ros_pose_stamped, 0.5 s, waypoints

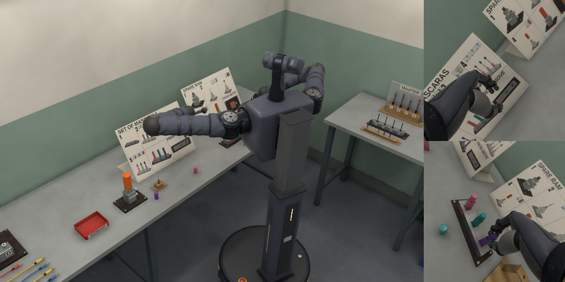R 525 -136 97, 1 2 -100, 56 83 2, 8, tips 14 35 124, 24 57 126, 6 59 125, -10 42 56, -22 42 51. L 468 281 170, 0 -1 -100, -100 0 0, 31, tips 15 -24 125, 24 -70 125, 7 -70 125, -10 -41 66, -22 -39 60. Base. Camera -1287 996 1494, 72 -36 -59, -45 -89 0
right_pose: {position: {x: 0.5251, y: -0.1359, z: 0.0968}, orientation: {x: 0.291, y: 0.957, z: 0.009, w: 0.002}}
right_gripper: {position: 0.0080}
right_thumb: {thumb_x: 0.0139, thumb_y: 0.0352, thumb_z: 0.1240}
right_index: {index_x: 0.0242, index_y: 0.0573, index_z: 0.1256}
right_middle: {middle_x: 0.0061, middle_y: 0.0592, middle_z: 0.1247}
right_ring: {ring_x: -0.0104, ring_y: 0.0421, ring_z: 0.0561}
right_little: {little_x: -0.0220, little_y: 0.0420, little_z: 0.0512}
left_pose: {position: {x: 0.4678, y: 0.2809, z: 0.1698}, orientation: {x: 0.708, y: -0.706, z: 0.002, w: 0.003}}
left_gripper: {position: 0.0308}
left_thumb: {thumb_x: 0.0152, thumb_y: -0.0239, thumb_z: 0.1246}
left_index: {index_x: 0.0239, index_y: -0.0698, index_z: 0.1255}
left_middle: {middle_x: 0.0065, middle_y: -0.0696, middle_z: 0.1250}
left_ring: {ring_x: -0.0099, ring_y: -0.0406, ring_z: 0.0656}
left_little: {little_x: -0.0215, little_y: -0.0388, little_z: 0.0598}
base: {forward: 0.0000, left: 0.0000, turn_left: 0.000}

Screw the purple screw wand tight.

right_pose: {position: {x: 0.5251, y: -0.1350, z: 0.0949}, orientation: {x: 0.551, y: 0.835, z: 0.006, w: 0.001}}
right_gripper: {position: 0.0000}
right_thumb: {thumb_x: 0.0179, thumb_y: 0.0556, thumb_z: 0.1165}
right_index: {index_x: 0.0214, index_y: 0.0462, index_z: 0.1214}
right_middle: {middle_x: 0.0057, middle_y: 0.0509, middle_z: 0.1213}
right_ring: {ring_x: -0.0101, ring_y: 0.0417, ring_z: 0.0564}
right_little: {little_x: -0.0214, little_y: 0.0415, little_z: 0.0514}
left_pose: {position: {x: 0.4681, y: 0.2805, z: 0.1695}, orientation: {x: 0.708, y: -0.706, z: 0.002, w: 0.003}}
left_thumb: {thumb_x: 0.0145, thumb_y: -0.0240, thumb_z: 0.1247}
left_index: {index_x: 0.0239, index_y: -0.0695, index_z: 0.1255}
left_ring: {ring_x: -0.0099, ring_y: -0.0404, ring_z: 0.0650}
left_little: {little_x: -0.0213, little_y: -0.0387, little_z: 0.0598}
